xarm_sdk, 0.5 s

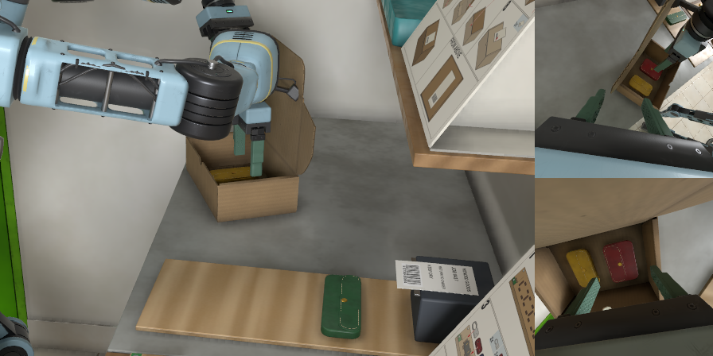R 534 -40 92, 0 0 -100, -2 -100 0, 89. L 595 197 203, 15 -60 -78, -93 -35 9, 64. Base. Camera 77 -1292 694, 33 84 -43, 94 -35 4
right.set_servo_cartesian([533.9, -40.4, 92.4, 179.8, -0.1, -0.9])
right.set_gripper_position(689)
left.set_servo_cartesian([594.7, 196.6, 203.3, 173.7, -38.2, -65.5])
left.set_gripper_position(495)
base.move(0.0, 0.0, 0.0)

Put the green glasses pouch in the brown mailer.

right.set_servo_cartesian([519.5, -173.2, 111.5, 176.7, -1.2, 21.2])
right.set_gripper_position(773)
left.set_servo_cartesian([594.8, 196.3, 203.1, 173.6, -38.1, -65.4])
